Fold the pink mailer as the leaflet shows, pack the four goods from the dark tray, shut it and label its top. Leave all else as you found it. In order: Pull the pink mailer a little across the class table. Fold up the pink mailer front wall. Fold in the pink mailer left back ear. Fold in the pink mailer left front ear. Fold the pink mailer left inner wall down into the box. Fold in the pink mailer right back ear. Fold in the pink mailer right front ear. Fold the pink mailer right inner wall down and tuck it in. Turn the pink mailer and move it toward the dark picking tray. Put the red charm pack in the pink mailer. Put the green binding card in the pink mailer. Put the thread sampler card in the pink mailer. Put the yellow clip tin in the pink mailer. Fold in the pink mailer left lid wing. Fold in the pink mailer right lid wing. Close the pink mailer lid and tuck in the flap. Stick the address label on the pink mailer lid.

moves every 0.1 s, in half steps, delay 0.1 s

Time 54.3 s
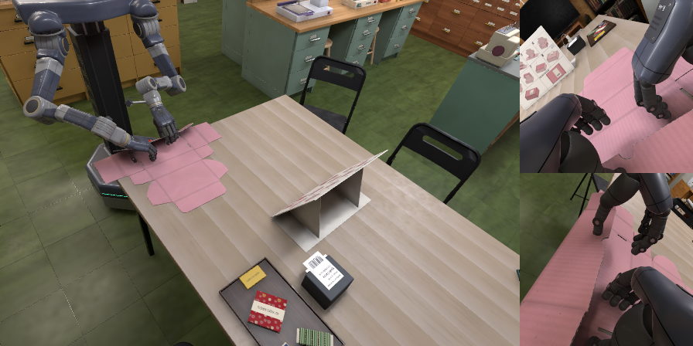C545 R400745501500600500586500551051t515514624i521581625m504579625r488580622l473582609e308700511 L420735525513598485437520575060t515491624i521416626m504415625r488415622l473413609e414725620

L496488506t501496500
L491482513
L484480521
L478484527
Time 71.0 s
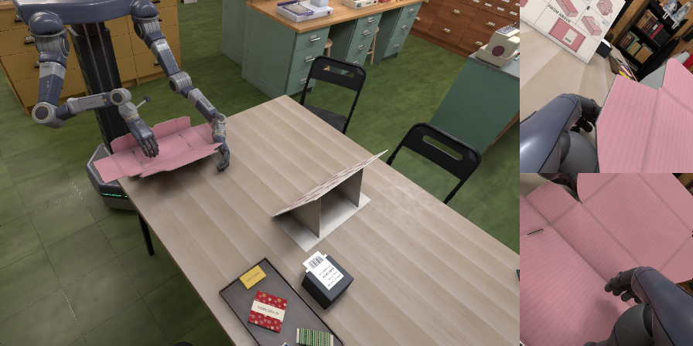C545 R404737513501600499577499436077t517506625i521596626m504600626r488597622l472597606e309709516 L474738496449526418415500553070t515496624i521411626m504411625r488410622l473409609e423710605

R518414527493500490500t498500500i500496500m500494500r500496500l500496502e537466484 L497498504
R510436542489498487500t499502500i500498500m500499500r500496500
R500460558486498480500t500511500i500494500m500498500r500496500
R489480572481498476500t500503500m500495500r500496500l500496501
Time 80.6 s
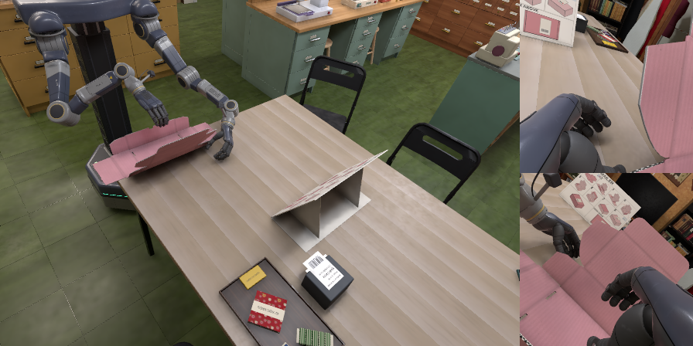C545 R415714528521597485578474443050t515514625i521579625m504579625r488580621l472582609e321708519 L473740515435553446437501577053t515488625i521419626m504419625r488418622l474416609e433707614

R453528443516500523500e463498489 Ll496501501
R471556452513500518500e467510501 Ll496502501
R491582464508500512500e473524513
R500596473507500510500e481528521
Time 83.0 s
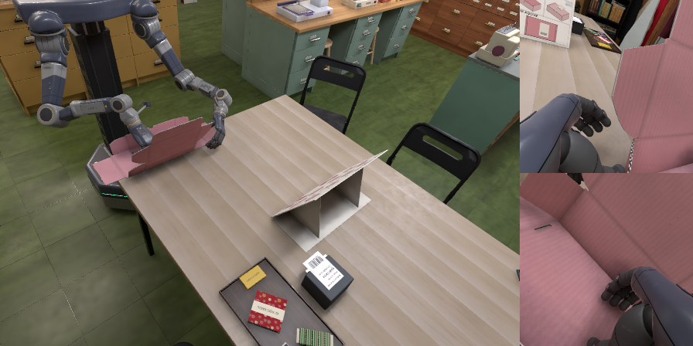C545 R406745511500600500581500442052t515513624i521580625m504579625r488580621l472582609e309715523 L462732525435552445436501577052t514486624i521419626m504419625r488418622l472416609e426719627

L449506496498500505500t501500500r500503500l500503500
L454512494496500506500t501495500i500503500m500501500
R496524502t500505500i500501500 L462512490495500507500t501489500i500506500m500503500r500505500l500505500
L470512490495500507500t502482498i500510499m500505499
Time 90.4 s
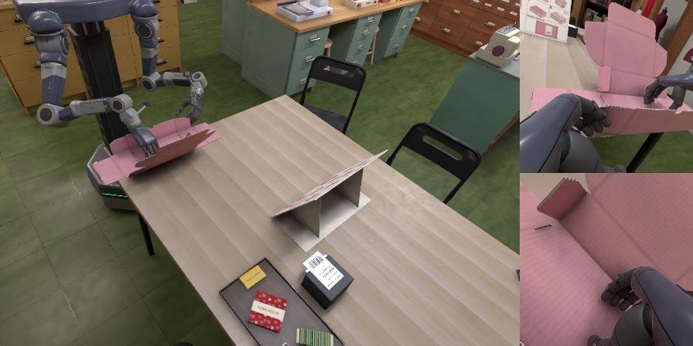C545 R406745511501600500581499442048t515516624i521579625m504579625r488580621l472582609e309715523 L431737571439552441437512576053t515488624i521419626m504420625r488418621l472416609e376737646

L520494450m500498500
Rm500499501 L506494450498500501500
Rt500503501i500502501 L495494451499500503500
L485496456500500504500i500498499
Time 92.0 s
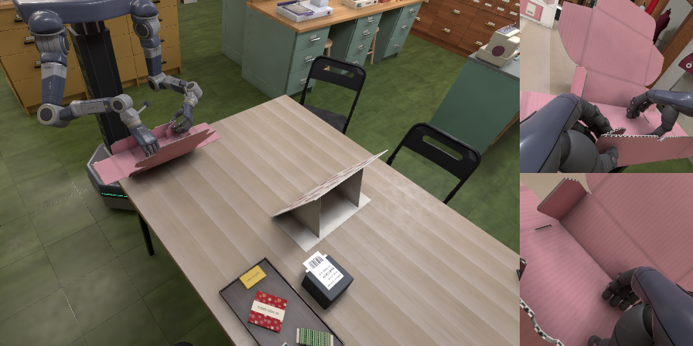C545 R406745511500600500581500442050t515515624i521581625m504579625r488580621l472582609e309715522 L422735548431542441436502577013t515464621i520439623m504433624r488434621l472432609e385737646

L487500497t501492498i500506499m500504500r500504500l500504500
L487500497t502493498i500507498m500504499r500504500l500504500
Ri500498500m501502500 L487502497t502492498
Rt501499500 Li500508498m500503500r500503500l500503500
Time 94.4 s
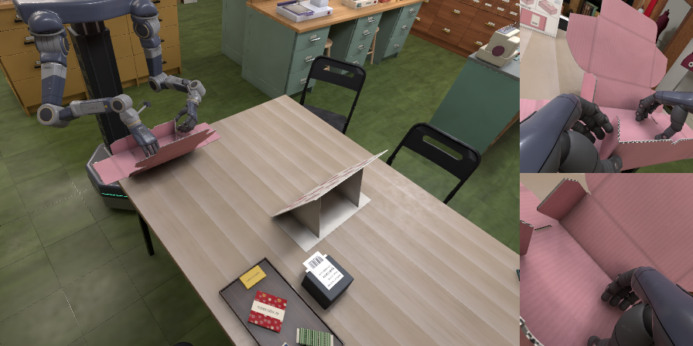C545 R406744511501600500581499442049t515515624i521579625m504580625r488580621l472582609e309715522 L429735551435547441436508577032t515478624i521430625m504431625r488431621l473428609e387737646

Rm499501500 L550466546500502496500t500501500i500497500m500497500r500495500l500496500
L544474534494508487500t500499500i500500501m500499500r500498500l500499500
L531488518487514478500t500499500i500501500
L526496512485518474500m500499500
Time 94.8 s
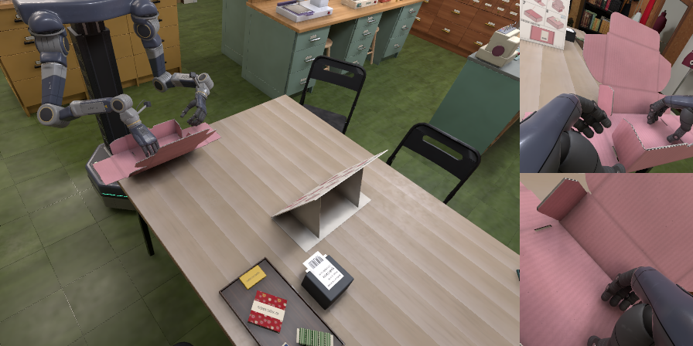C545 R406744511500600500581500442049t515515624i521579625m504580625r488580621l472582609e309715522 L439730560437551441439514578049t515486624i521421625m504421625r488421621l473419610e393736647

Rt502496501 L527498513485518474500
L529496512485516474500
Rm500500501 L526496512485518474500
Rt502496500i500501500 L524498512485518474500
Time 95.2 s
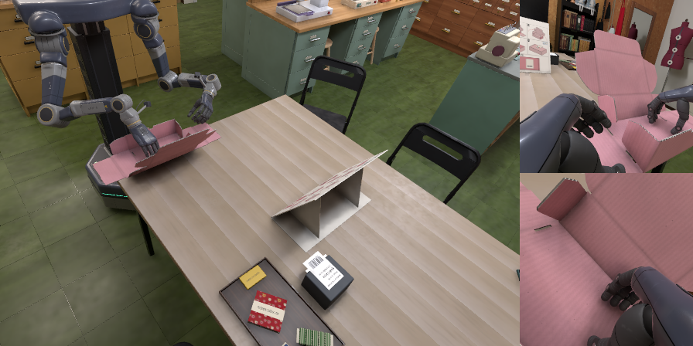C545 R406744511500600500581500442049t515515625i521579625m503580625r488580621l472582609e309715522 L445729563440557443454534582050t515486624i521421625m504420625r488420621l473418610e400735646

L524498512485516474500
Rt502496500 L522498513485516474500
L521500514485518474500
L519504515485518474500
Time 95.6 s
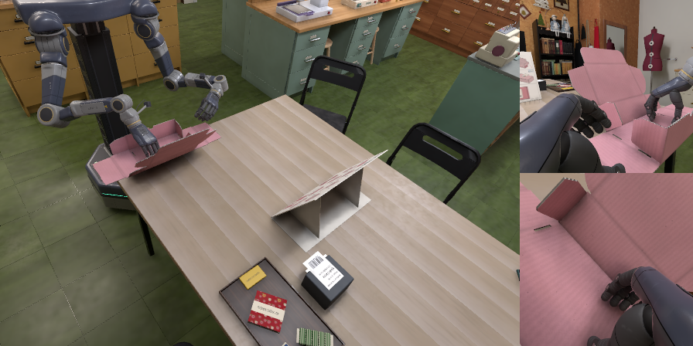C545 R406745511500600500581500442050t515514624i521579625m504579625r488580621l472582609e309715522 L451729566445561444474552582050t515486624i521421625m504420625r488420621l473418610e408732646

Rm500501501 L519504515486516476500
Rt501496501 L517504516486516476500
Ri500501501 L515506517485518474500
L513508518485518474500
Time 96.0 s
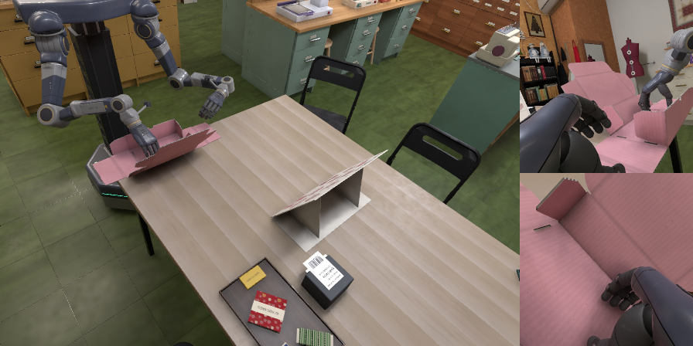C545 R406745511500600500581500442050t515514624i521579625m504579625r488580621l472582609e309715522 L456730570450565443496564577050t515486624i521421625m504420625r488420621l473418610e414730646

L513510518485518474500
L513514522485516474500
Rm501501500 L513516522487516473500
L513518521487518473500
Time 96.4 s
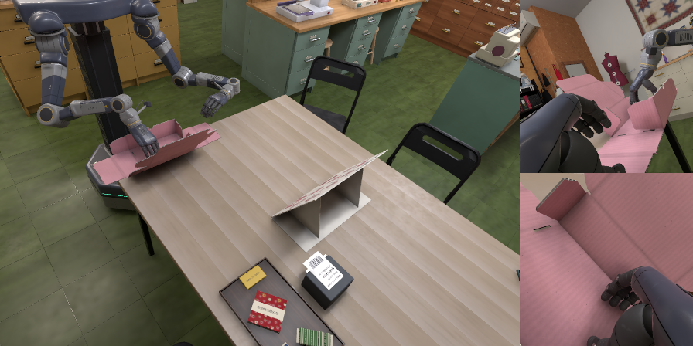C545 R406744511501600500581499442050t515514625i521579626m504579626r488580621l472582609e309715522 L459733575455568441520571567050t515486624i521421625m504420625r488420621l473418610e420726646

L509520518485518474500e528482506
Ri500501499 L504522512485518474500
Rm500501500 L500528504486516476500
L491540496489514479500
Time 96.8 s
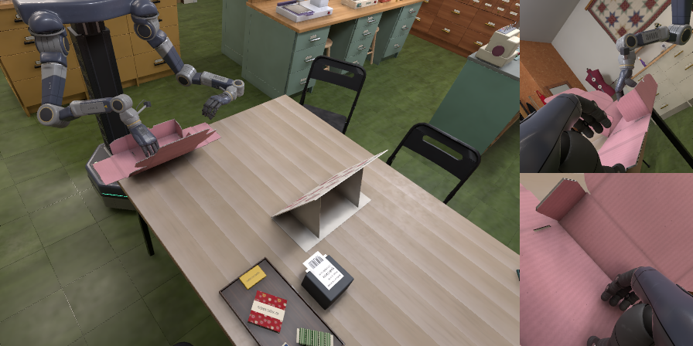C545 R406744511501600500581499442050t515515625i521579626m505580625r488580621l472582609e309715522 L462737579461569439543572554050t515486624i521421625m504420625r488420621l473418610e425723647

Rm499500500 L487548491492510484500
Rt500495500m499500501 L490530494496506491500
Ri500499501
L497500499
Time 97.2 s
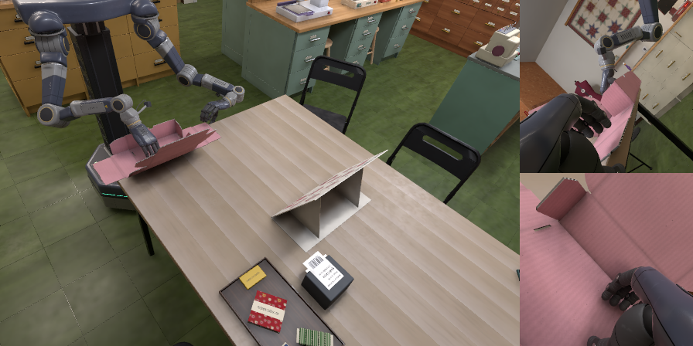C545 R406745511500600500581500442050t515515625i521580625m504580625r488580621l472582609e309715522 L460745578464569437555570545050t515486624i521421625m504420625r488420621l473418610e426723645

hold
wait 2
L499498498
hold
Ri500500499
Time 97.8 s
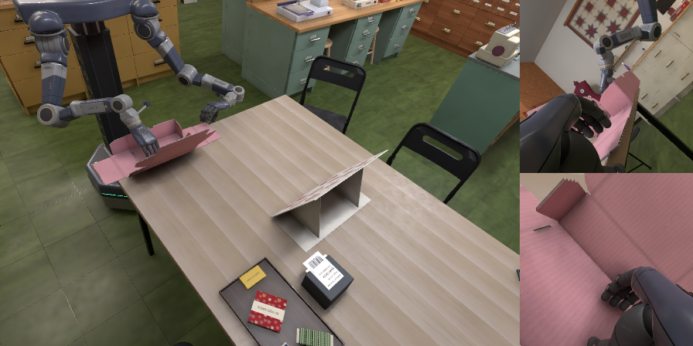C545 R406744511501600500581499442050t515514624i521579626m504579625r488580621l472582609e309715523 L460745578465569437555570546050t515486624i521421625m504420625r488420621l473418610e426723645

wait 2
L475502481
Rt501496501 L454504462
Ri500500501 L455504464
L470500475
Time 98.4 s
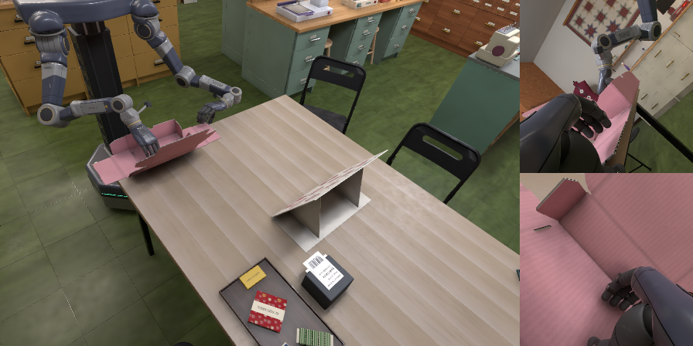C545 R406745511500600500581500442050t515514624i521579625m504579625r488580621l472582609e309715522 L455746573465569437555570546050t515486624i521421625m504420625r488420621l473418610e422725645

L485492487499502503500
L497482495499502507500
Rt501496500 L503470496498504510500
L503460496497506513500
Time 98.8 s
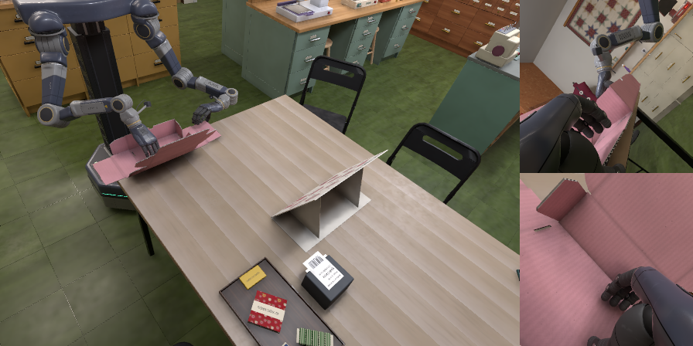C545 R406744511500600500581500442050t515514625i521579626m504579625r488580621l472582609e309715522 L451744570462568437554571545050t515486624i521421625m504420625r488420621l473418610e420726643

Rm499501500 L501450493498508514500t500499500
L498444487498510514500
Ri500500499 L495438480497508513500e520486490
Rm500501500 L487434475496504509500
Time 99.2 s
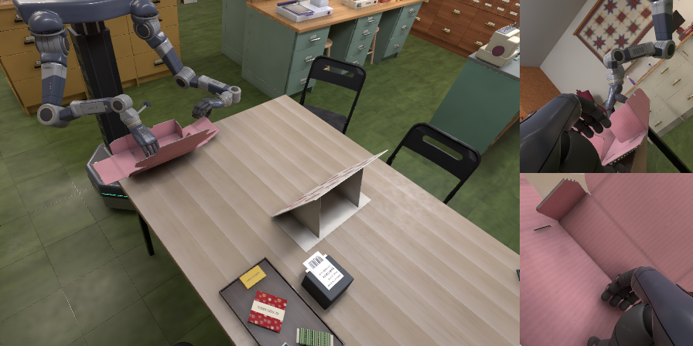C545 R406744511501600500581499442050t515514624i521579626m504579625r488580621l472582609e309715523 L451733569452563439549577541050t515486624i521421625m504420625r488420621l473418610e424724641

L477432467496502506500
L466432459496500504500
Ri500500501 L453438452496500504500
Rt501496501 L442448446496500504500t499498500
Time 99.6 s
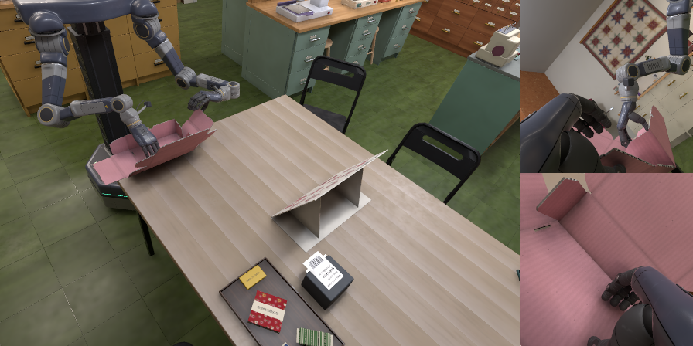C545 R406745511500600500581500442050t515514624i521579625m504580625r488580621l472582609e309715522 L446718562447558438546581537051t515487624i521421625m504420625r488420621l473418610e425723638

Rm500500501 L436464443496500504500
L432482440496500504500t499497500
L433494442497500504500e475514490
Ri500501500m501500501 L437500446e479512493
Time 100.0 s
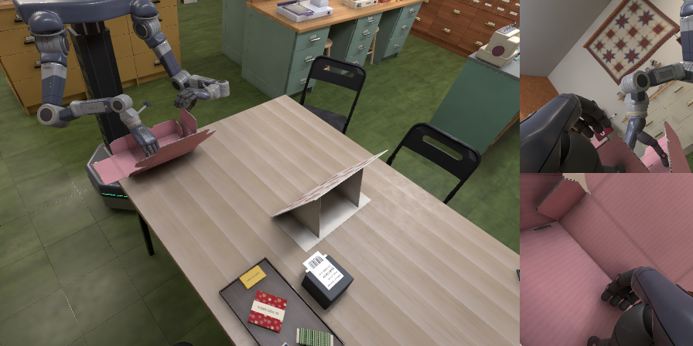C545 R406744511501600500581500442050t515514624i521579625m504580625r488580621l472582609e309715522 L433710549445555437543583535050t515486624i521421625m504420625r488420621l473418610e419726634

L451504460498498501500e480508492
L468510476e483508497
L502502504498494501500
L534492532499490503500
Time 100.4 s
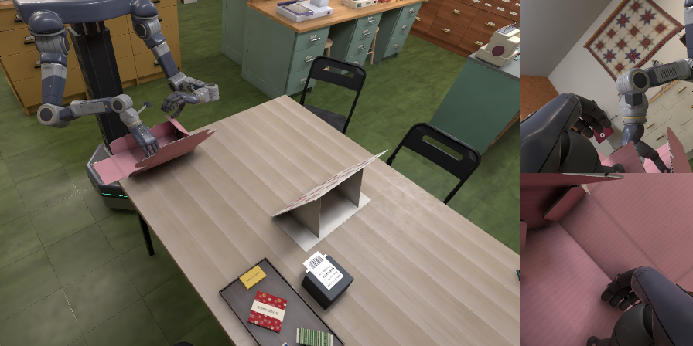C545 R406744511501600500581499442050t516514624i521579625m504580625r488580621l472582609e309715522 L422710541445554436542584535049t514485624i521421625m504420625r488420621l473418610e415728633

Rt500496501 L554492549500486500500t501501501
Ri499501500 L561500554500486500500
Rt499496501 L559510555500488500500t502502500
L560518553500488500500t501499500i500502500m500503500r500502500l500502500
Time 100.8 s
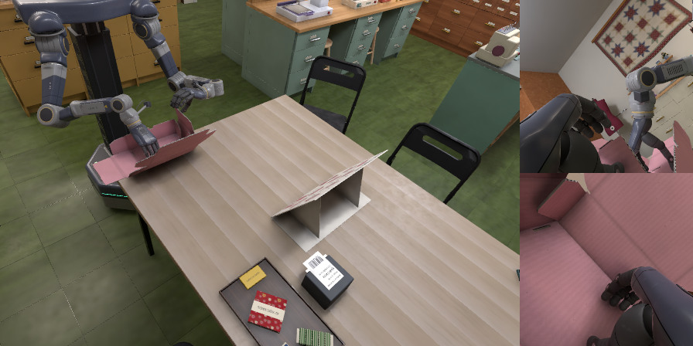C545 R406744511500600500581500442050t516514625i521580625m504580626r488580621l472582609e309715522 L433709550451554431538584538048t514484625i521421625m504420625r488420621l473418610e415729637

Ri500499500 L571518543503490501500t501495499m500501500r500506500l500506500
Rt499496500m499500500 L584514534505492502500t500490499i500504500m500502500r500503500l500502500
Ri501499500 L585514531505494502500t500489499i500504500m500501500r500501500e551468508
L576520531505496502500t500502500i500501500m500502500e549468509
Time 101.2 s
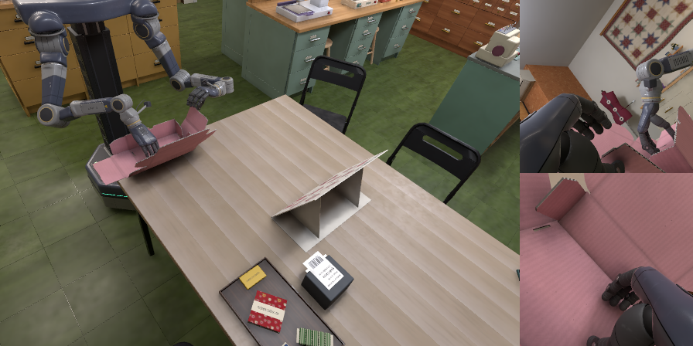C545 R406744511500600500581500442050t516515625i520579625m504580626r488580621l472582609e309715522 L449713560457554428534584543042t515480624i521423625m504422625r488424622l473422610e419727639

L557534525508500503500i500499500
L538548514508506503500
Rm500499500 L520562499507508501500
L504566489506506499500
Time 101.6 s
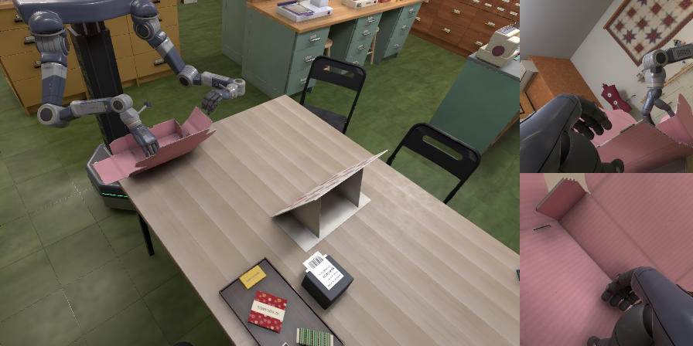C545 R406744511500600500581500442050t515514625i521579625m504580625r488580621l472582609e309715522 L463721566455557431533582546042t515481624i521424625m504424625r488424622l473421610e429720640

L498542492
L498514496
hold
hold
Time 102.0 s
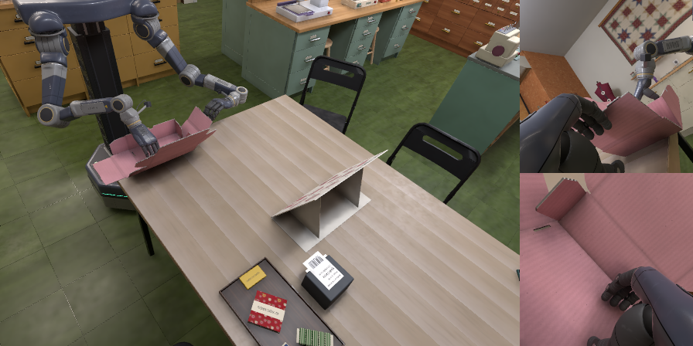C545 R406744511500600500581500442050t515514624i521579625m504579625r488580621l472582609e309715522 L463730564453558434534581547043t515482624i521424625m504424625r488424622l473421610e431718638

R490502503t499493500i500503500m500502501r500502500l500503500
R482482496502500499500i500504500m501503501
R457468472508504494500t500497500e461500497
R432462454516508487500t501502500i500501500m500501500e438504502
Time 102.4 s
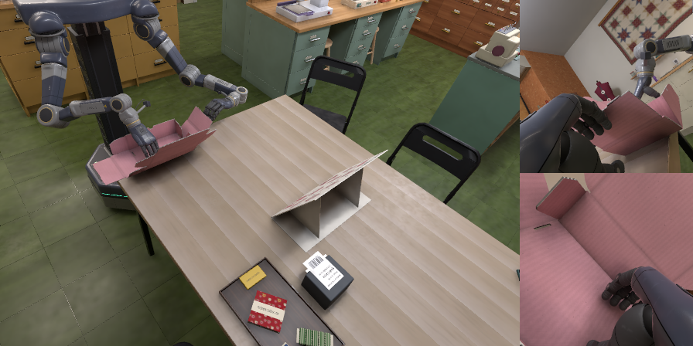C545 R405743511500600501581501442057t514509625i521582625m504581626r488581621l472584609e308715522 L464730564453559434534581548043t515482624i521424625m504424625r488424622l473421610e431718638

R431468452521508485500t501503500i500499500e438508511
R442476455522508487500t500503500e453508513
R451480455524510486500m500500499e463506512
R455484455528510484500t500501500e470504511
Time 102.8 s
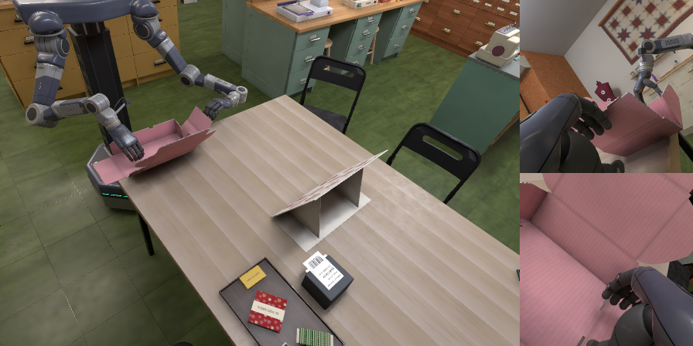C545 R391736501510598515577502437056t515511625i521582625m504582626r488582621l472585609e295717524 L463730564453559434534581548043t515482624i521424625m504424625r488424622l473421610e430718638

R458486452528510484500
R460488451528512484500
R466490454528512484500
R471492456528510484500
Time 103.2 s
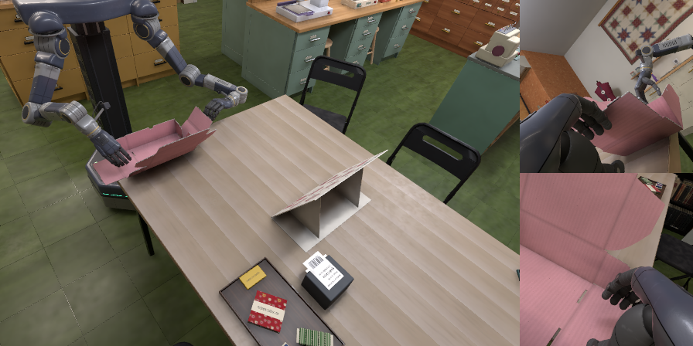C545 R383733491524591534572506431055t515512625i521582625m504582625r488582621l472585609e289718526 L463730564453559434534581548043t515482624i521424625m504424625r488424622l473421610e430718638

R475494454528510484500
R478496453528512484500
R490498454527512482500
R505502457527512482500
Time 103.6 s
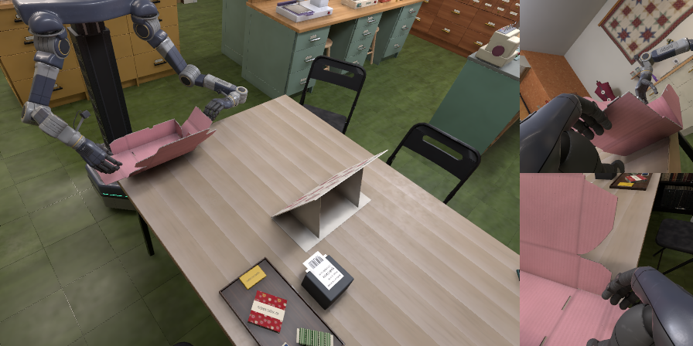C545 R378731481539577550568513427055t515512625i521582625m504582625r488582621l472585609e289717526 L463730564453559434534581548043t515482624i521424625m504424625r488424622l473421610e430718638

R523508457526510485500
R538514459522510487500
R555518453521510487500e548472467
R563520453519508488500e560462463
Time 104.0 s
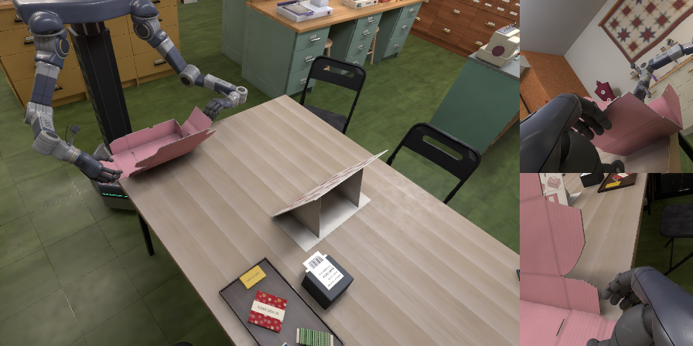C545 R383732471552561560564520426055t515512625i521582625m504582625r488582621l472585609e295714521 L463730564453559434534581548043t515482624i521424625m504424625r488424622l473421610e430718638

R541514470512506492500
R514504493
hold
R496498502
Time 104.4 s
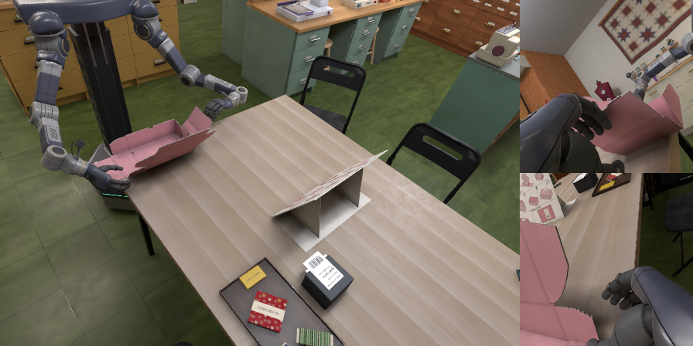C545 R393735465557551564562523425055t515512625i521582625m504582625r488582621l472585609e303709516 L464730564453559434534581548043t515482624i521424625m504424625r488424622l473421610e430718638

R499500503t500504500i500496500m500496500r500496500l500496500
R512502510i500495500m500495500r500495500l500495500
R524502521501500502500t500505500i500495500l500495500
R531502531t500504500i500495500m500495500r500495500l500495500
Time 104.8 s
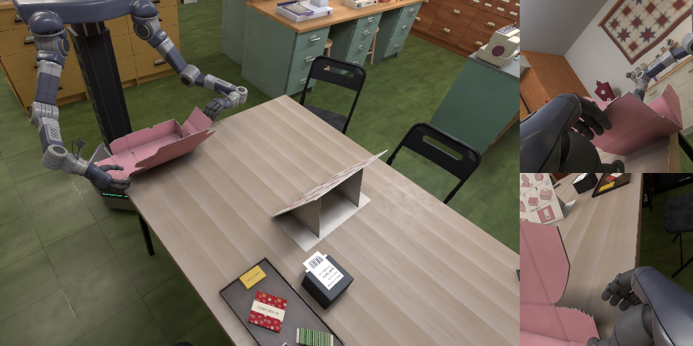C545 R394735465558552563562523425050t515514625i521579625m504579625r488579621l472581609e303710517 L463730564453559434534581548043t515482624i521424625m504424625r488424622l473421610e430718638

R537502538t500504500i500495500m500495500r500496500l500495500
R541500538t500504500i500495500r500496500l500495500
R542502539t500504500i500495500m500495500r500496500l500495500
R539502538t500505500i500495500m500496500r500496500l500495500
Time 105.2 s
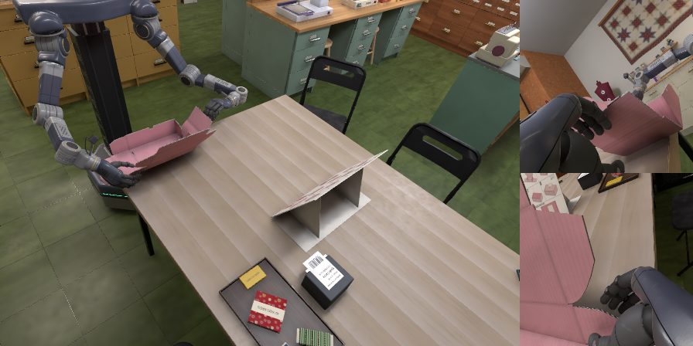C545 R402736473557552564562524425039t515519625i521573625m504573625r488574621l472575609e306712519 L463730564453559434534581548043t515482624i521424625m504424625r488424622l473421610e430718638

R535500534t500505500i500495500m500495500r500496500l500495500
R530500528t500505500i500495500m500495500r500496500l500495500e508502503
R522500522t500505500i500496500m500496500r500496500l500496500e504500500
R511498513t500505500m500496500r500496500
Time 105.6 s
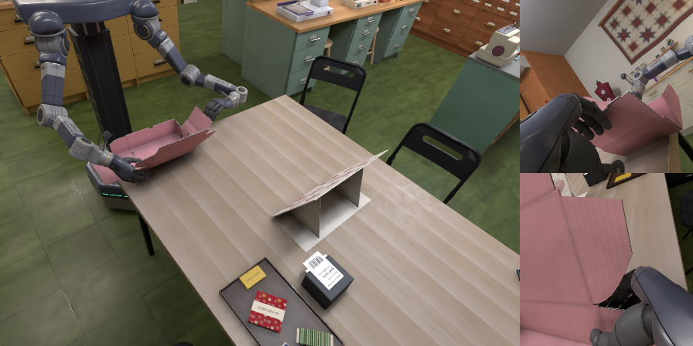C545 R410736480557552564562524425028t515524625i521567625m504568625r488569621l472569609e308714521 L463730564453559434534581548043t515482624i521424625m504424625r488424622l473421610e430719638

Rt500506499i500497500m500499500
Rt500503500i500499500m500499500
Rt500506498i500496499m500499499r500494500l500494500
Rt500502500i500497500m500497500r500498500l500496500
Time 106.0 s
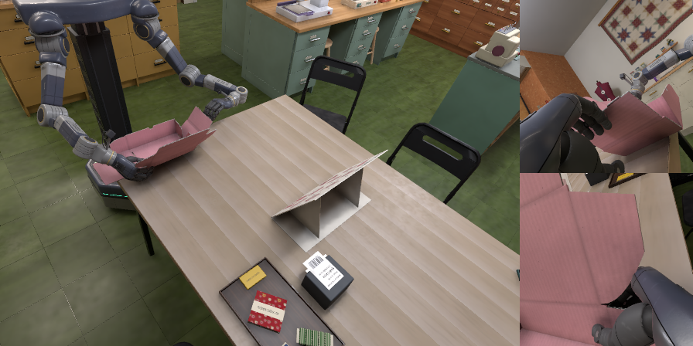C545 R412736482557552564562524425019t515530624i521563625m504565625r488565621l472567609e308714521 L463730564453559434534581548043t515482624i521424625m504424625r488424622l473421610e430719638

Rt500504500i500496500m500496500r500496500l501494500
Ri500497501r500496500l501494500
Rt500503500i500495500m500496500
Rt499504500i500495500m500496500r500496500l500495500
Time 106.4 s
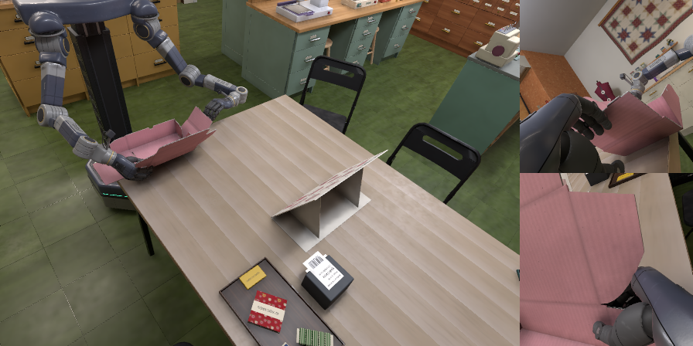C545 R412736482557552564562524425011t516534624i521559625m504561625r488560621l473560609e308714521 L463730564453559434534581548043t515482624i521424625m504424625r488424622l473421610e430719638

Ri500494499m500496500r500496500l500495500
R499500503t500504500i500494500m500496500r500496500
Rt500499500i500499500m500496500r500496500
Rm500496500r500496500
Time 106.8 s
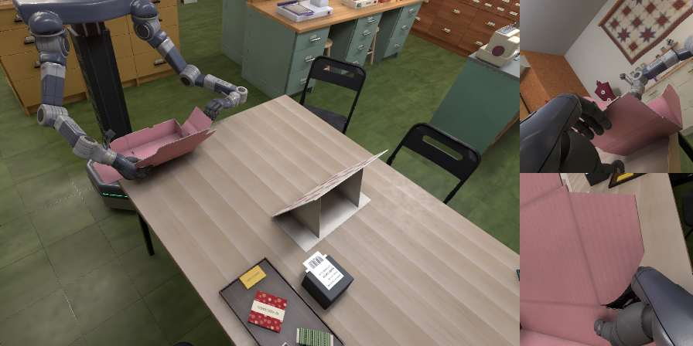C545 R412736482557552564562524425004t515537625i521555626m504556625r488555621l472554609e308714521 L463730564453559434534581548043t515482624i521424625m504424625r488424622l473421610e430719638

Rm500495500
R498498501t501512496i499491497m500499499r500495500l500497500
Rt502524491i499484494m500497497
Rt504532486i498480492m500496497
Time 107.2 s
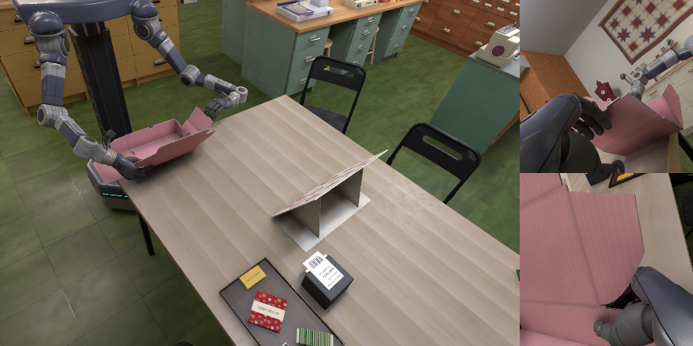C545 R412736482557552564562524425001t515537624i521554626m504551625r488551621l473552609e308714521 L463730564453559434534581548043t515482624i521424625m504424625r488424622l473421610e430719638

R498498501499500498500t503529486i498480491
R497498504495500494500t502527487i497478490m500496498l500499500
R494496505488500490500i495478490m501495497r501496498
R489496510481500485500t501526487
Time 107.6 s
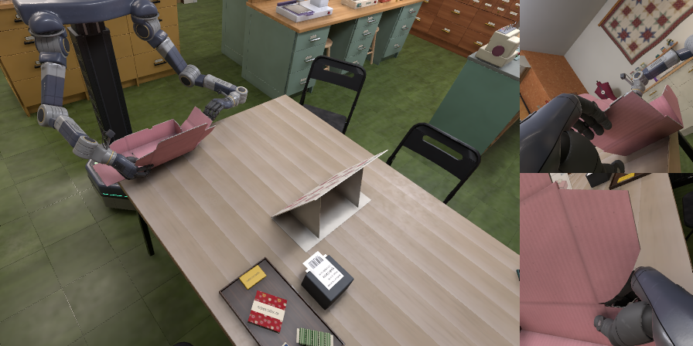C545 R412736482558552563562521425000t517541623i523554626m504551624r487548622l472550609e308715522 L463730564453559434534581548043t515482624i521424625m504424625r488424622l473421610e430719638

R488496513477500480500
R488496513478500482500
R490498512480500483500
R492500511481500485500
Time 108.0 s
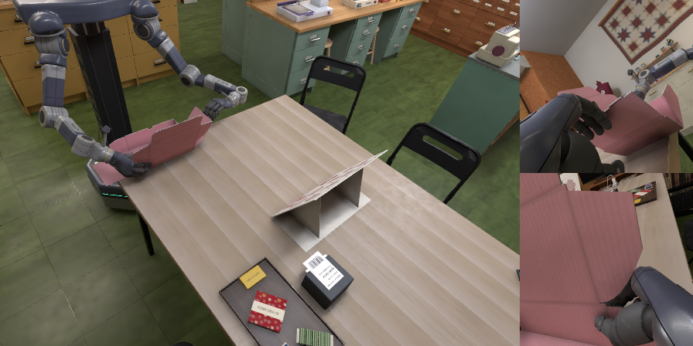C545 R410735484565553554563502423000t517541623i521554626m505551623r488547621l472549609e304721529 L463730564453559434534581548043t515482624i521424625m504424625r488424622l473421610e430719638

R492502511481500485500
R490502512480500483500
R489504514478500482500t500525488
R492504511481500485500
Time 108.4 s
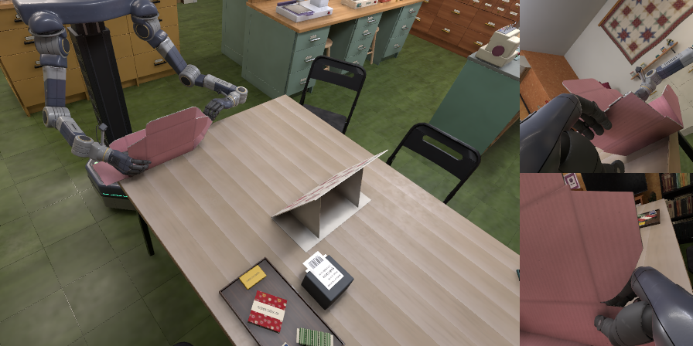C545 R409735485572552547562483424000t517541623i521554626m505551623r488546621l472549609e302727536 L463730564453559434534581548043t515482624i521424625m504424625r488424622l473421610e430719638

R495506507488500490500
R497506504
hold
R499506503
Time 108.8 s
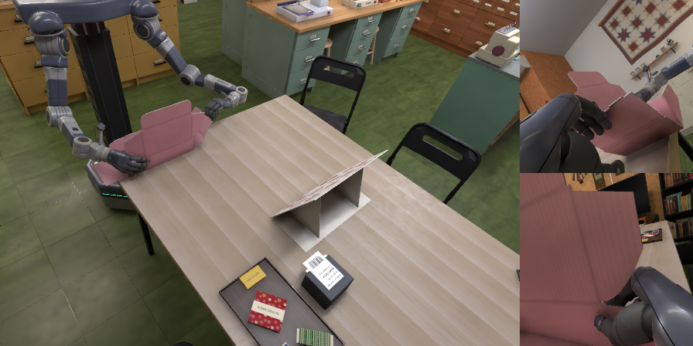C545 R407734486576550542560470426000t517541623i520554626m505551623r488546621l472549609e302729541 L463730564453559434534581548043t515482624i521424625m504424625r488424622l473421610e430718638

hold
Rt498525488r500499499 L492500497t500502500i500499500m500499500r500499500
L469500482500498500500
L444498463t500504500i500497500m500496500r500496500l500497500
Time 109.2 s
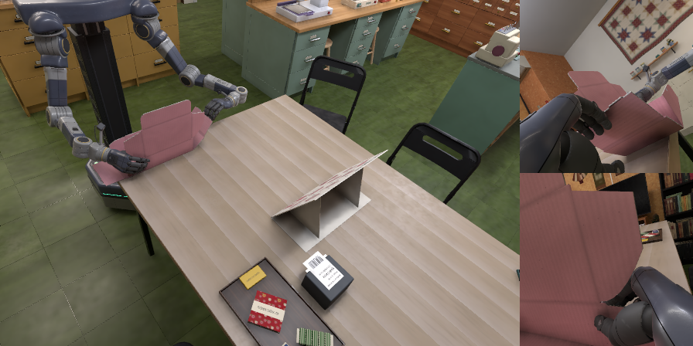C545 R407734486576550542560470426000t517541623i520554626m505551623r488546621l472549609e301729541 L463730564453559434534581548043t515482624i521424625m504424625r488423622l473421610e430719638

L437480455502504499500i500497500
R499506503497500499500 L444462454504510498500i500497500l500497500e490504489
R498506505494498496500 L447464453504512498500m500498500
R496506506489498492500 L446474451503514496500t500501500
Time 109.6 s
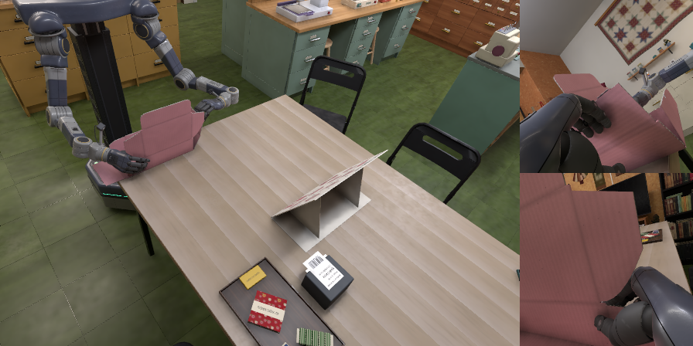C545 R407734487576550541560470426000t517541623i520554627m505551623r488547620l472549609e301729541 L451726555452560436536580548050t515486624i521421625m504421625r488420622l473418610e424724637

R495506507488500490500 L448490450503514496500
R495506507489502492500 L453500454503514496500m500501500
L458512461504512496500
Rt497524488i498476489 L462518465509512491500m499500500
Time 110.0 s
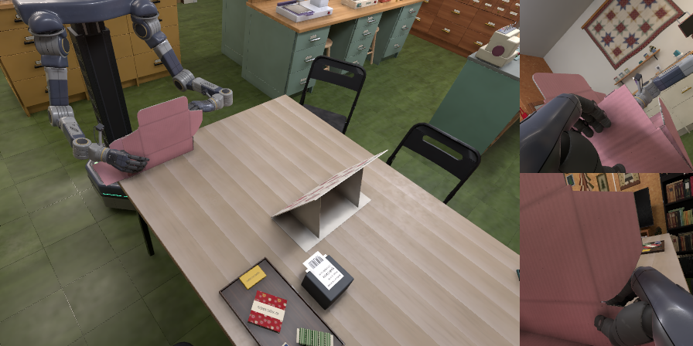C545 R407734487579548538558460429000t517541623i520555627m505551623r488546620l472549609e302731545 L440724544447563443543578546051t515487624i521421625m504419625r488420621l473417610e424722631

L472520471516514483500i501497501
L480522479521514476500i501497501m500499500r500499500
L487518488520508477500i500499500
L491512496517502480500m501498501
